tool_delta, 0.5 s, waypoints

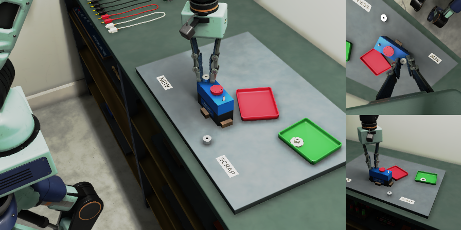R 35 650 870, 0 100 0, -97 0 26, 20. Base. Camera 761, -5 67 74, 100 7 0

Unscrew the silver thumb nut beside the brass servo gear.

R501500499500501388490 B500500500
